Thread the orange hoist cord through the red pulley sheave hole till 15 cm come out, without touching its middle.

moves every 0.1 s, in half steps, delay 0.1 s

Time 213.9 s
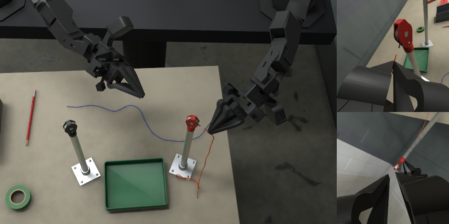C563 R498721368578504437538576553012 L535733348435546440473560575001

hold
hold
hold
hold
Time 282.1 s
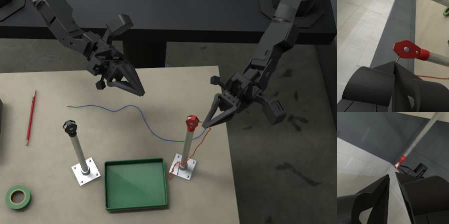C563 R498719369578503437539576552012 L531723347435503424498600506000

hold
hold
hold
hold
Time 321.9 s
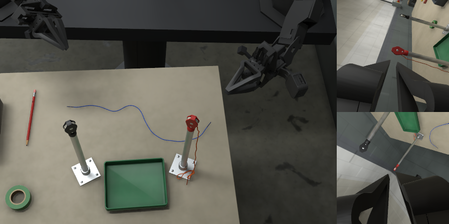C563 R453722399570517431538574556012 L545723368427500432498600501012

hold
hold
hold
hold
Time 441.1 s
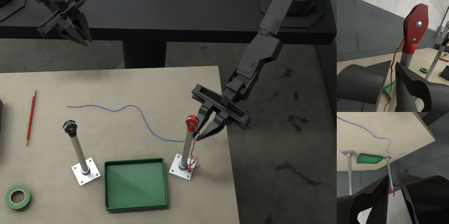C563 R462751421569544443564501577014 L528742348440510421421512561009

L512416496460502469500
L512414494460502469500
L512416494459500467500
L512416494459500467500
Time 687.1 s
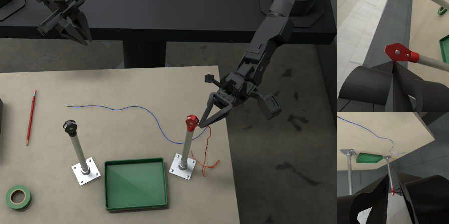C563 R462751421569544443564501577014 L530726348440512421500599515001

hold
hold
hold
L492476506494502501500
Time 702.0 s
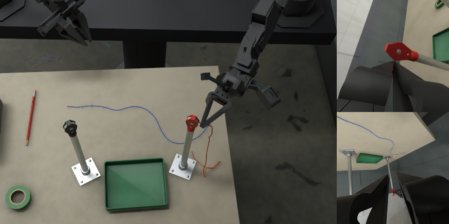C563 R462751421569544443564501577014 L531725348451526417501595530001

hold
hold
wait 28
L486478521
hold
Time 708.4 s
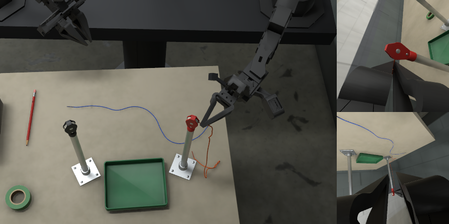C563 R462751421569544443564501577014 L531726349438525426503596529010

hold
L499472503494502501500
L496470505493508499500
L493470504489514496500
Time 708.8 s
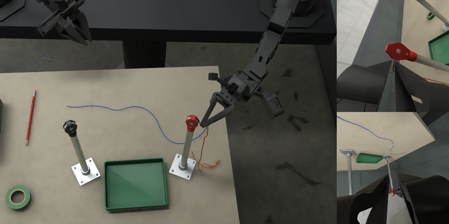C563 R462751421569544443564501577014 L531726349438525426504596529007

L501470497488518499500
L506474490490518503500
L500480496494520505500
L494482501495518507500
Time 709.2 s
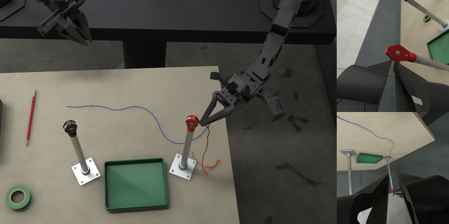C563 R462751421569544443564501577014 L530725349431524431508596526007

L492478502490518507500
L496470497487516509500
L511464490482514509500
L521462485479512511500
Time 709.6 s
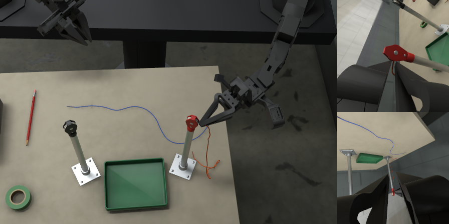C563 R462751421569544443564501577014 L530726349424520438508597522007

L530464480476510510500
L537464476477506512500
L544464476479502511500
L545464475483500511500
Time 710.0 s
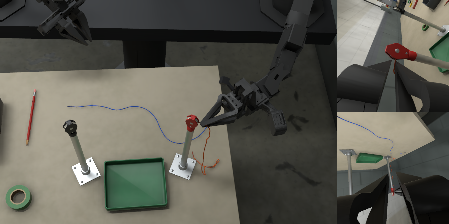C563 R462751421569544443564501577014 L531725348419512442506599512007

L542464476487498509500
L537464479488498508500
L522470486
hold
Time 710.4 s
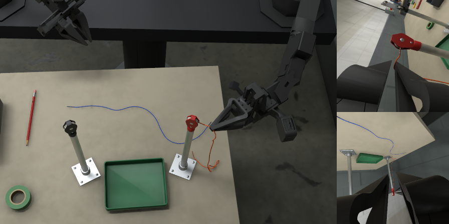C563 R462751421569544443564501577014 L537724345419506442503600507007

hold
hold
hold
hold
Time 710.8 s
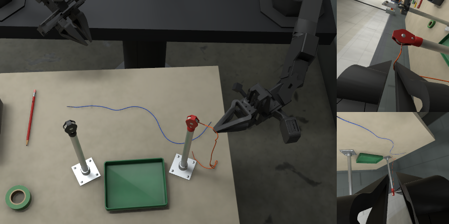C563 R462751421569544443564501577014 L537724345419506442503600506007

hold
hold
hold
hold
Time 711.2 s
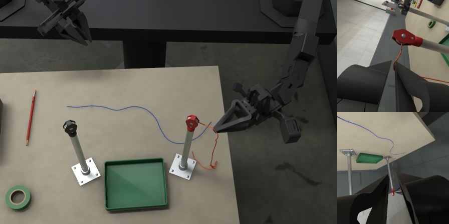C563 R462751421569544443564501577014 L537724345419506442503600506007

hold
L498474501
L496468502
L496462502493500504500
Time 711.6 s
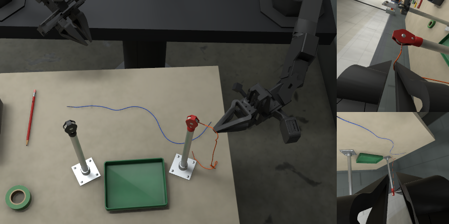C563 R462751421569544443564501577014 L537724345419506442503600506007

L496452505
L496444506488498504500
L497442504486488507500
L500440500482476509500
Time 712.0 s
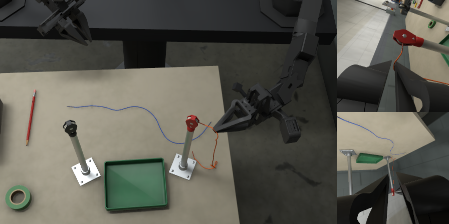C563 R462751421569544443564501577014 L537723345419505441502600506007

L502446499483466511500
L503450501485460514500
L504456503489464514500
L505460502491472513500
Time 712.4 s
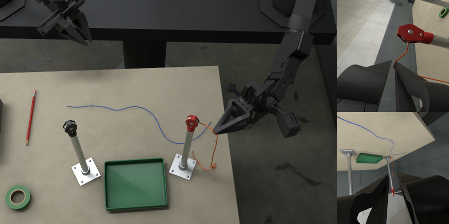C563 R462751421569544443564501577014 L536722343431498428500600498007

L506460504495482512500
L508458503
L507458505
hold
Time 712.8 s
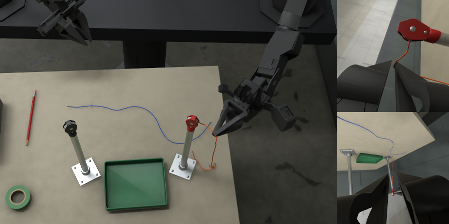C563 R462751421569544443564501577014 L537723342438496421496600498007

L504458507493498504500
hold
hold
hold
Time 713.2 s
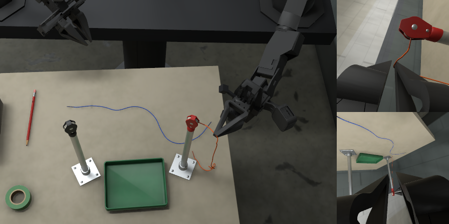C563 R462751421569544443564501577014 L537723342439496421496600498007

hold
hold
hold
hold
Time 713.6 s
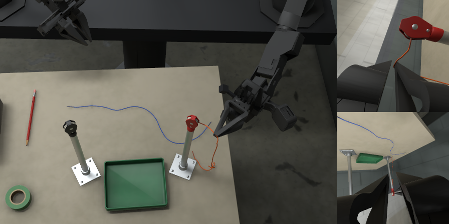C563 R462751421569544443564501577014 L537723342439496421496600498007

hold
hold
hold
L500458509492500502497
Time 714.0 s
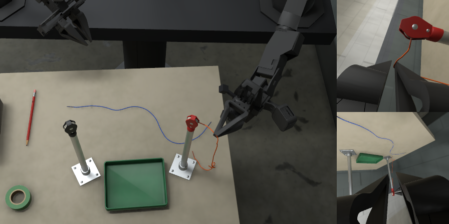C563 R462751421569544443564501577014 L537723342439496421496600498007

hold
hold
hold
hold
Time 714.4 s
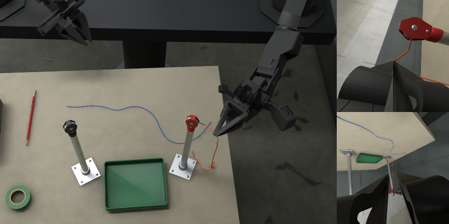C563 R462751421569544443564501577014 L537723342439496421496600498001

hold
hold
hold
hold
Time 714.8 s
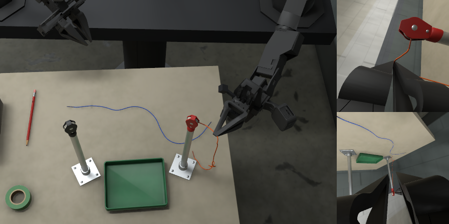C563 R462751421569544443564501577014 L537723342439496421496600498001

hold
hold
hold
hold
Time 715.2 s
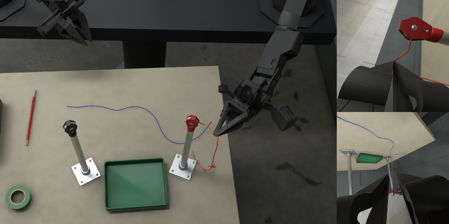C563 R462751421569544443564501577014 L537723342439496421496600498001

hold
hold
hold
hold
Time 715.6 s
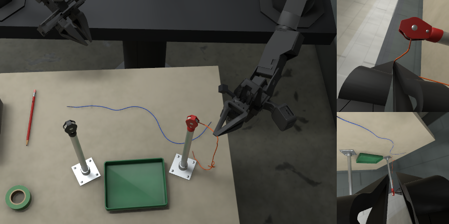C563 R462751421569544443564501577014 L537723342439496421496600498001

hold
hold
hold
hold
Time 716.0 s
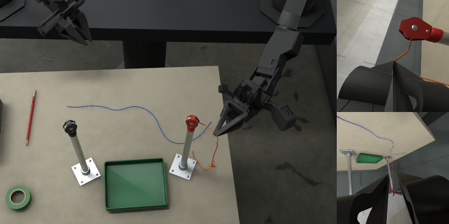C563 R462751421569544443564501577014 L537723342439496421496600498001

hold
hold
hold
hold
hold
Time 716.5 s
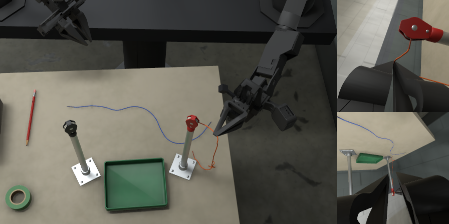C563 R462751421569544443564501577014 L537723342439496421496600498001

hold
hold
hold
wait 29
L504460507
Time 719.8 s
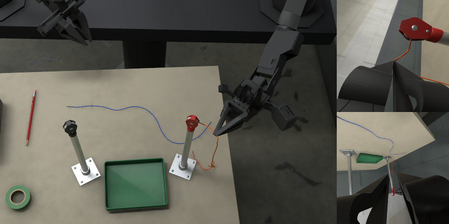C563 R462751421569544443564501577014 L537723342439496421496600498001

hold
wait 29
R521480489495500494500
R543474478491502491500
R570458462485504488500
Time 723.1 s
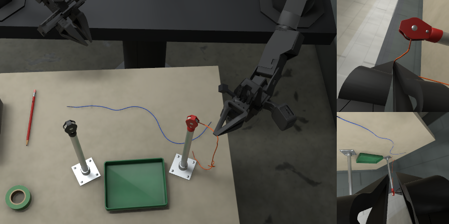C563 R464751420569543442564502577014 L537723342439496421496600498001

R589444450479506486500
R598434441478510482500
R602430437478512482500
R602430437478516482500
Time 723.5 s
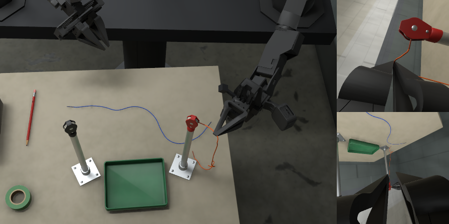C563 R477744412569532435566508575014 L537723342439496421496600498001

R603430438478518482500
R602430439480522483500
R599428438480524483500
R599428438483526484500
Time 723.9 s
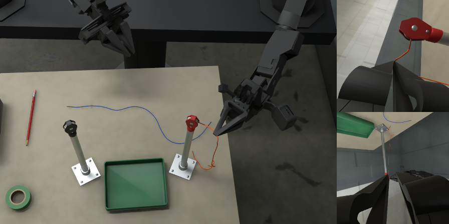C563 R493736402564520426573513567014 L537723342439496421496600498001

R595428440486526482500
R586434449489524483500
R573442458492520484500
R554452470495514487500
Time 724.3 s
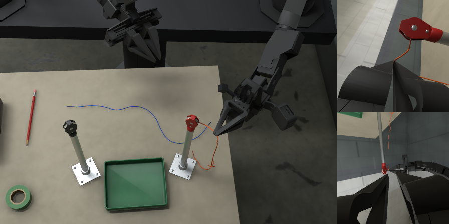C563 R507729394555511417582513556014 L537723342439496421496600498001

R537460481496510488500
R521468489
R511472495
hold
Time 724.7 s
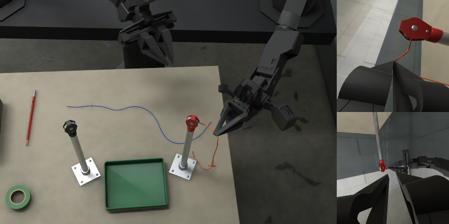C563 R511727391551510415584511552014 L537723342439496421496600498001

hold
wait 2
L504466507497500508500
L506472508501502511500
L509482509508502516500
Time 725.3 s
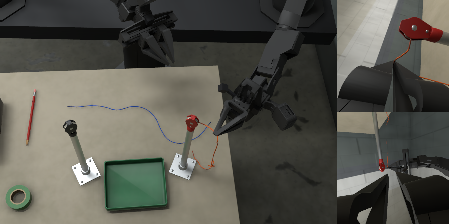C563 R511727391551509415585511552014 L537723342439496421494600500001

L510488511512502519500
L509492509514502522500
L506494508514504522500
L504496507516504523500
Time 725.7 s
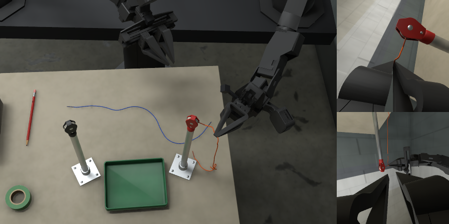C563 R511727391551509415585511552014 L538726343439498421484598511001

L504504507516504523500
L501512506518504522500
L499516507518504522500
L496522506520504521500
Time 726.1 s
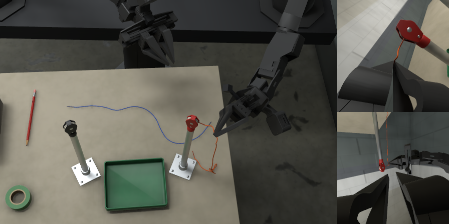C563 R511727391551509415585511552014 L538729344437500422472593523001

L496524505520504521500
L494526505520504521500
L494528505520504521500
L492528506520504521500
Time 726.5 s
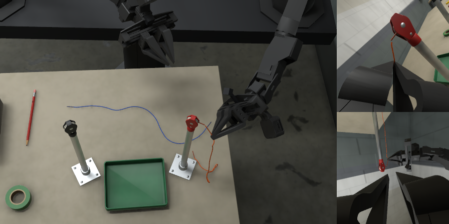C563 R511727391551509415585511552014 L537735345435502424462586535001

L491530505519504520500
L495528503518504518500
L498526501516502514500
L503520501512500510500
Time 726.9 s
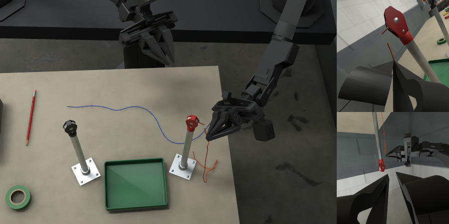C563 R511727391551509415585511552014 L534739346433503426454576545001

L504516500508500507500
hold
hold
hold
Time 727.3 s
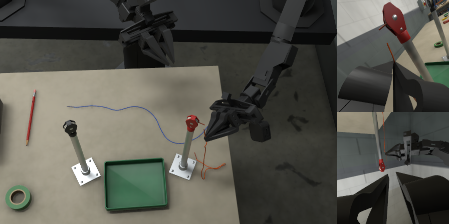C563 R511727391551509415585511552014 L534740347432503426452573548001

hold
hold
hold
hold
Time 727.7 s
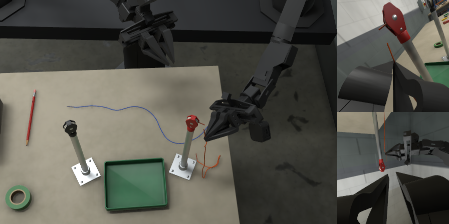C563 R511727391551509415585511552014 L534741347432503426452573548001

hold
hold
hold
hold
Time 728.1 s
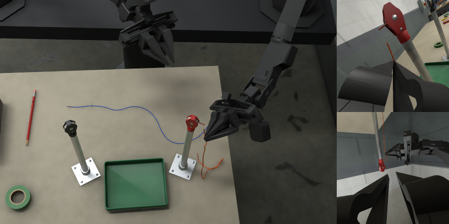C563 R511727391551509415585511552014 L534741347432503426452573548001

hold
hold
hold
hold
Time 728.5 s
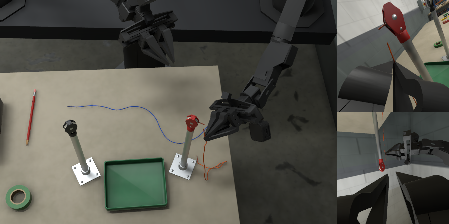C563 R511727391551509415585511552014 L534741347432503426452573548001

hold
hold
hold
hold
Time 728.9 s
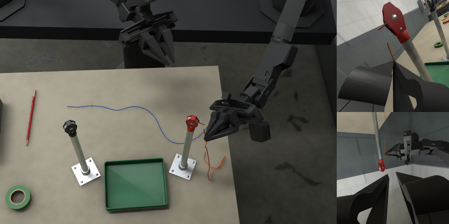C563 R511727391551509415585511552014 L534741347432503426452573548001

hold
hold
hold
hold
